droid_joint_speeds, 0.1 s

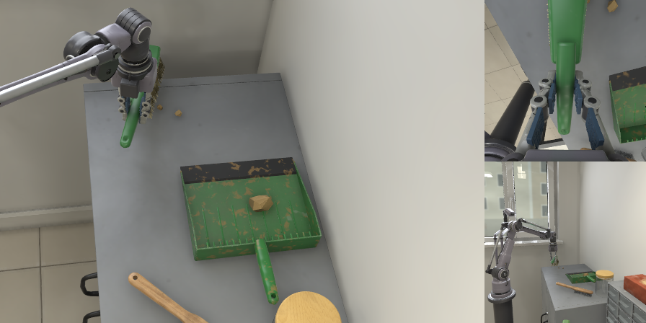R joints -39 25 108 -1 90 -33, 394 313 99, 1 -1 -100, 95 -31 1, 21. Camera 314 -529 1200, 20 53 -82, 98 -18 13

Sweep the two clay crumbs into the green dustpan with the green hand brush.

[0.02, 0.07, 0.26, 0.00, 0.00, -0.02, 1.00]
